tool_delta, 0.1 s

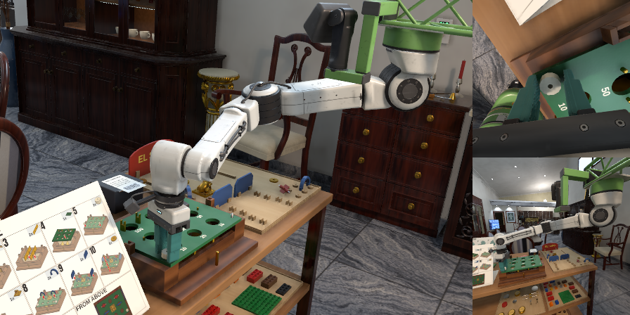R -109 619 1029, 0 100 1, -68 -1 74, 35. Base. Camera 720, 3 35 94, 100 -8 0

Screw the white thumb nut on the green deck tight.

R499500499500500500484
